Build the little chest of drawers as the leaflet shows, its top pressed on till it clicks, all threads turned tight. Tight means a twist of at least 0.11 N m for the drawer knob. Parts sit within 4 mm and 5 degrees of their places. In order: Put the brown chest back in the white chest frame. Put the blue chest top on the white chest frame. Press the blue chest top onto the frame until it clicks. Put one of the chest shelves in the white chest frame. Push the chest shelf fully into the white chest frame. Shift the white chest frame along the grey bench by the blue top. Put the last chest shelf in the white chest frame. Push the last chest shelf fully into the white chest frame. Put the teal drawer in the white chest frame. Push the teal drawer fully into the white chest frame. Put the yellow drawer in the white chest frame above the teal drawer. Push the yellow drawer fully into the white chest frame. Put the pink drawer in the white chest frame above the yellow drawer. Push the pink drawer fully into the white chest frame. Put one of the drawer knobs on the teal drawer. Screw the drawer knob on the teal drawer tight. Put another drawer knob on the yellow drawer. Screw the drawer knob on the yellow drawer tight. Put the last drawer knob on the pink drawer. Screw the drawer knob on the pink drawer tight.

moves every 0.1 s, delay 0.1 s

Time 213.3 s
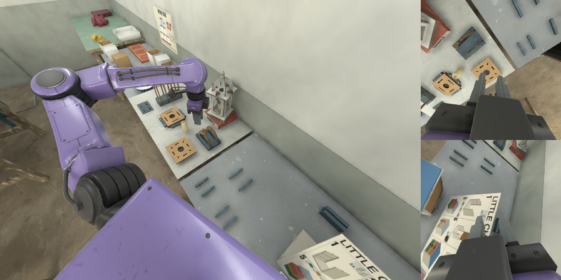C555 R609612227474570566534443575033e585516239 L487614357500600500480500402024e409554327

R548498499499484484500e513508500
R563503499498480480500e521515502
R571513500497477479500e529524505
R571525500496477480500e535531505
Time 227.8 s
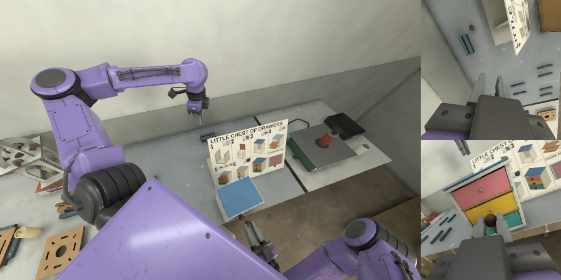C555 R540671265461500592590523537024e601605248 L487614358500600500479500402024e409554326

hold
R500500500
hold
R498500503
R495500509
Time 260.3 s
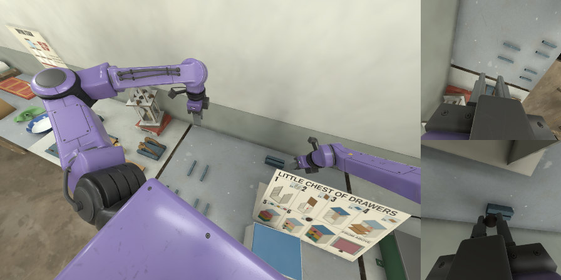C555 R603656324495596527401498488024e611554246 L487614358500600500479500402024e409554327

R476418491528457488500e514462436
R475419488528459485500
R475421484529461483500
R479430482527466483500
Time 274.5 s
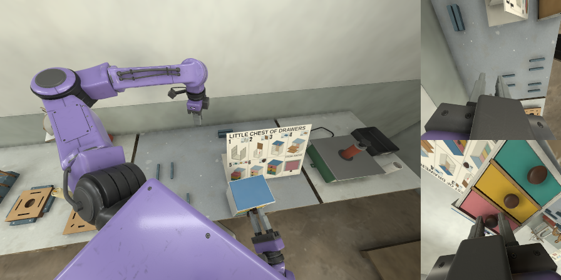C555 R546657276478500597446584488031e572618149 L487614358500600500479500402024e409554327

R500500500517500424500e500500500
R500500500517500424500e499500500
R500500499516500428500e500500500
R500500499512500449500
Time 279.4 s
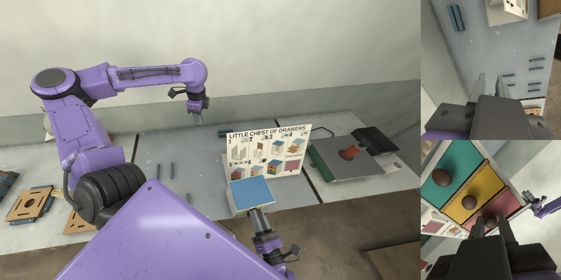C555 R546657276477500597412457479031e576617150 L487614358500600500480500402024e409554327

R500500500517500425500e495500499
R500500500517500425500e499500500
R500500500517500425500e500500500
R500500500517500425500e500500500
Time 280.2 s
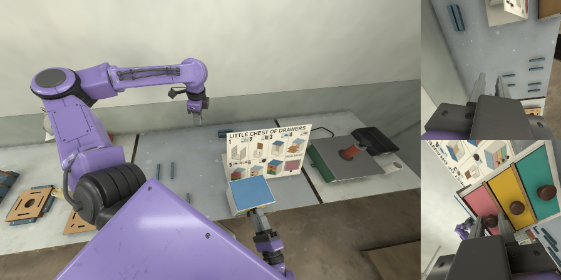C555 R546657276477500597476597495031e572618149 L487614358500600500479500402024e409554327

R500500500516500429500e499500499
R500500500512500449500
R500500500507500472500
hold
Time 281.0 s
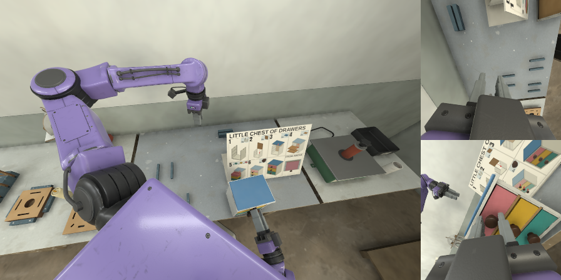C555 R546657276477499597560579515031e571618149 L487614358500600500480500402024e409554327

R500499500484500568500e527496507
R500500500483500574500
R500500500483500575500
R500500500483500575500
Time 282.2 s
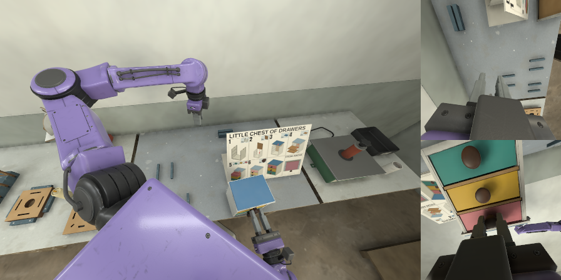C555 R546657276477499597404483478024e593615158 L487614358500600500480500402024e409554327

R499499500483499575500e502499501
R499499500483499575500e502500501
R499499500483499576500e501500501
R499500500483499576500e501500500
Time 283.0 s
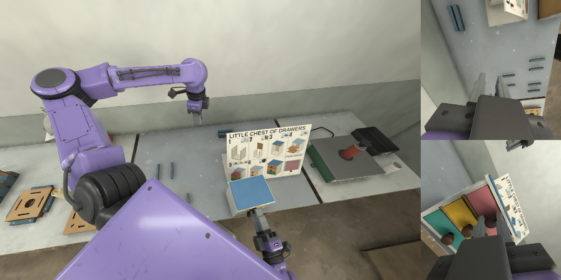C555 R546657276477500597536407508024e594615159 L487614358500600500480500402024e409554327

R500499500488500552500
hold
R500500500498500510500
hold
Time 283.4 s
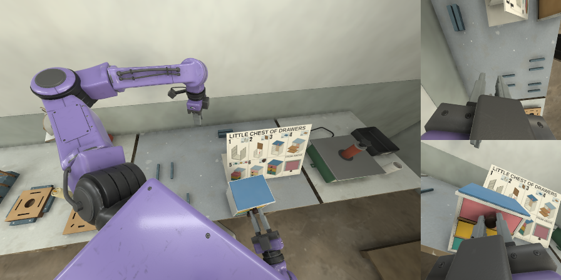C555 R546657276477500597584450520024e594615159 L487614358500600500480500402024e409554327

hold
hold
R500500500506500476510
R500500500511500452507
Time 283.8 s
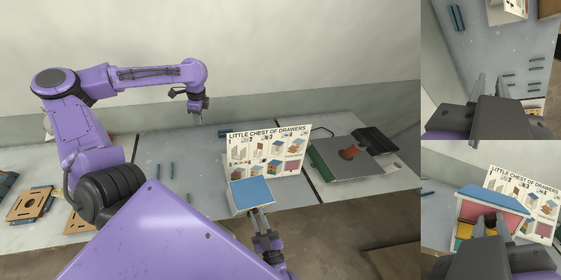C555 R546657276477500597585451520024e595615159 L487614358500600500480500402024e409554327

R500500500516500432500e480504488
R500499500517500426500
R500499500518500425500
R500500500517501425500
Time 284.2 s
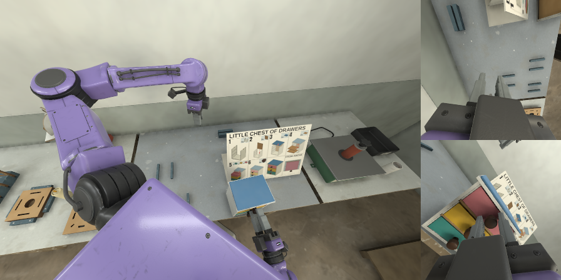C555 R546657276477500597530405507031e590616156 L487614358500600500480500402024e409554327

R500501500517501425500
R500501500517501425500
R500500500517500425500
R500500500517500425500
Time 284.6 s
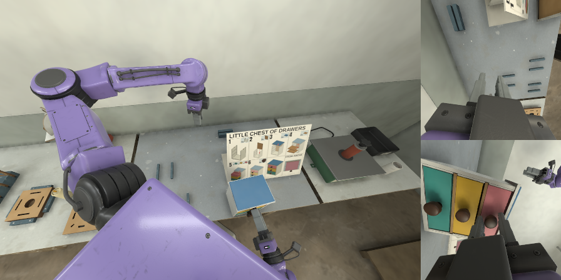C555 R546657276477500597447416488031e581617152 L487614358500600500480500402024e409554327

R500500500517500425500
R500500500518500425500e482502495
R500500500518500425500e490501497
R500500500518500425500e496501499
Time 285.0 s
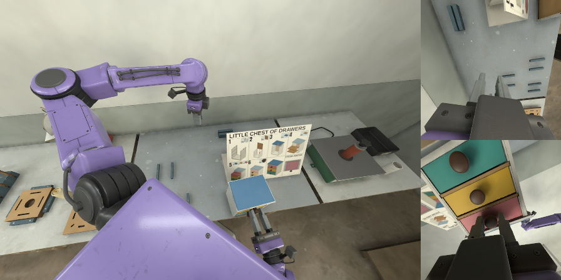C555 R546657276477500597403489477031e573618150 L487614358500600500480500402024e409554327

R500500500517500425500e499500499
R500500500517501425500e499500499
R500499500517500425500e500500500
R500500500518500424500e500500500
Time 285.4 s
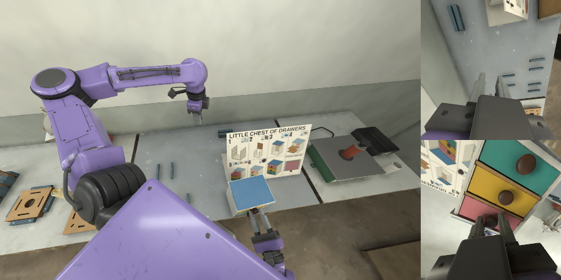C555 R546657276477500597430569484031e572618149 L487614358500600500480500402024e409554327

R500500500517500424500e500500500
R500500500518500424500e501500500
R500500500517500425500e500500500
R500500500516500429500e499500500
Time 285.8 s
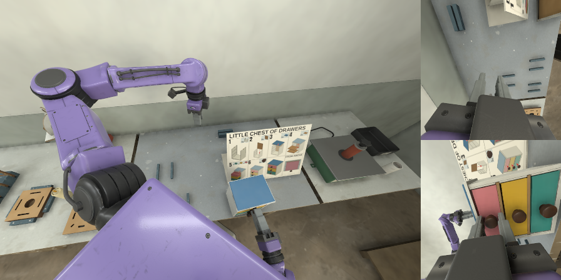C555 R546657276477500597508600502031e572618149 L487614358500600500480500402024e409554327

R500500500512500449500
R500500500507500472500
hold
hold
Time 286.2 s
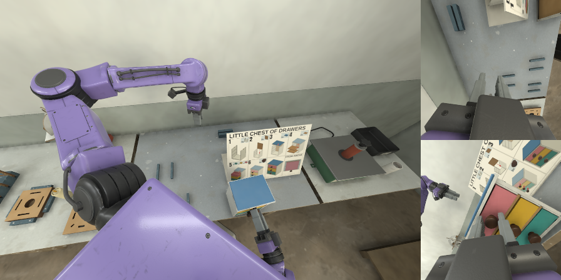C555 R546657276477499597559579515031e572618149 L487614358500600500479500402024e409554327

hold
R500499500494500524485
R500499500489500548500
R500499500484500568500
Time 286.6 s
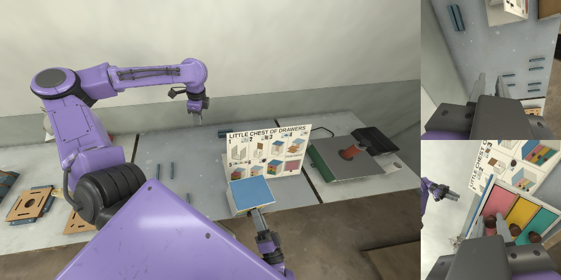C555 R546657276477500597550586512024e572618149 L487614358500600500480500402024e409554327

R500500500483500574500
R500500500483500575500
R500500500483500575500
R500500500483499575500e529496512
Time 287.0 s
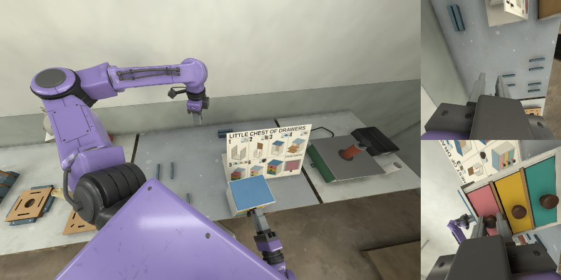C555 R546657276477499597470595494024e579617152 L487614358500600500480500402024e409554327

R500500500483499575500
R500500500483499575500
R500500500483499575500
R500500500483499575500
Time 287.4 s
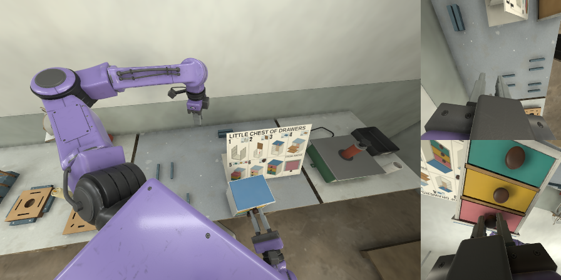C555 R546656276477499597409537479024e588616155 L487614358500600500480500402024e409554327

R499500500483499575500
R499500500483499575500e512497508
R499500500483499575500e506498504
R499500500483499575500e502499501
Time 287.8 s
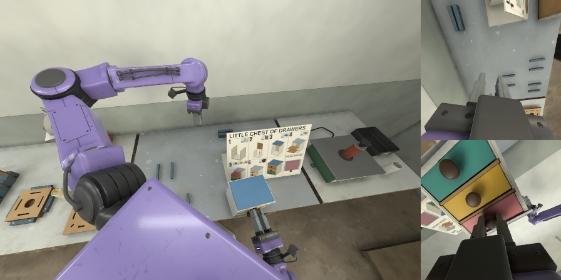C555 R546657276478500597415451480024e593615159 L487614358500600500480500402024e409554327

R499499500483499575500e502500501
R499499500483499576500e502500501
R499499500483499576500e502500501
R500499500483499576500e500500500
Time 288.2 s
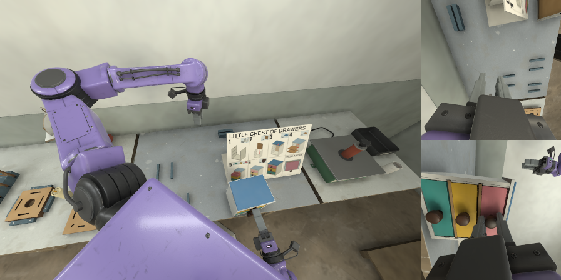C555 R546657276478500597482402496024e594615159 L487614358500600500479500402024e409554327

R500500500483499575500e500500500
R500500499483500575500e501500501
R500500499484500572500e499500500
R500500500488500553500
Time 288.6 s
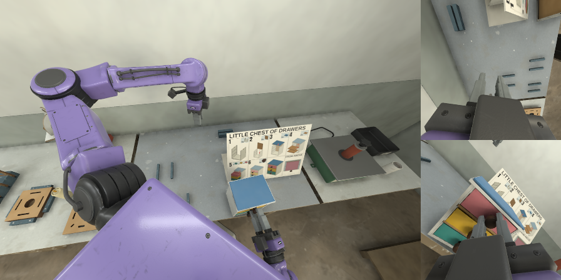C555 R546656276477500597562423514025e594615159 L487614358500600500480500402024e409554327

hold
hold
hold
hold
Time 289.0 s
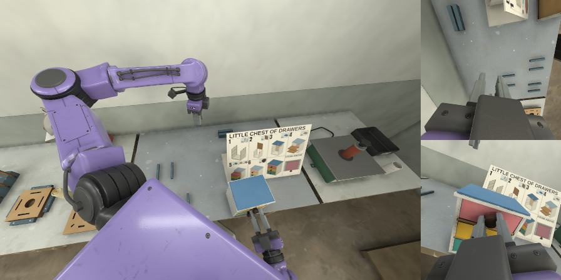C555 R546657276477499597585450520024e594615159 L487614358500600500479500402024e409554327

R499500499499500501520
hold
R500500500500500501500
hold
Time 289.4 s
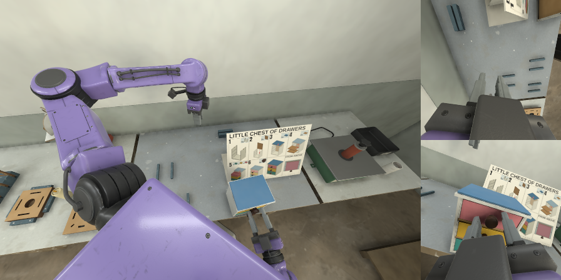C555 R546657276477500597585451520044e594615159 L487614358500600500479500402024e409554327

R501500499
R502499490
R504499479
R507498468
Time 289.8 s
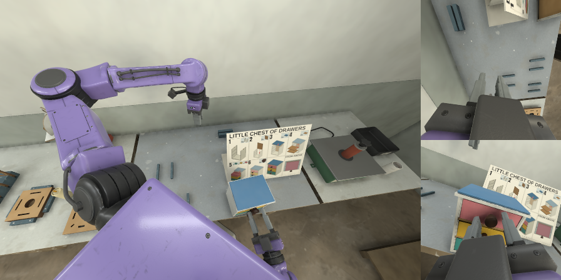C555 R547657275477500597585451520044e594614159 L487614358500600500480500402024e409554327

R509497461
R510491459
R509486460
R508483466
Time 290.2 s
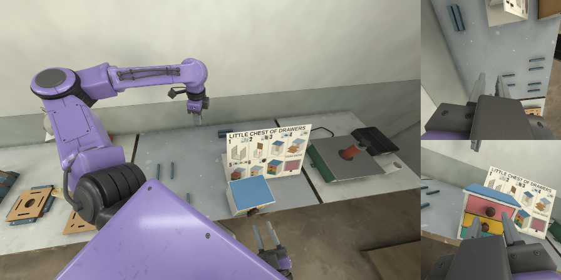C555 R549655262477500597585451520044e599605156 L487614358500600500479500402024e409554327

R506485472
R504490483
R502495491
hold
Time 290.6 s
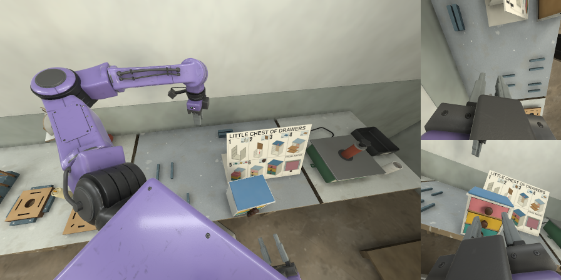C555 R551651254477500597585452520044e606594155 L487614358500600500480500402024e409554327

hold
hold
hold
hold
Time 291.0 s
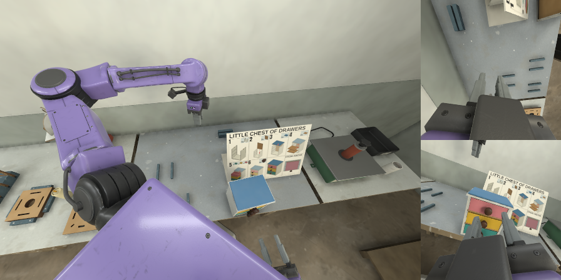C555 R552651253477500597585451520044e606593156 L487614358500600500480500402024e409554327

hold
hold
hold
hold
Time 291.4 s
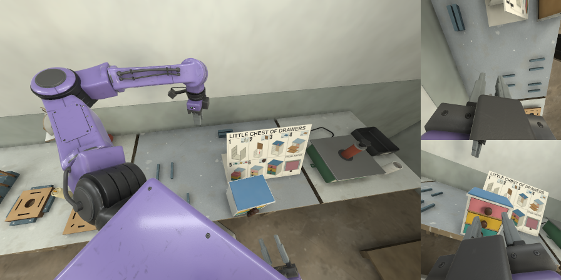C555 R552651253477499597585451520044e606593156 L487614358500600500480500402024e409554327

done
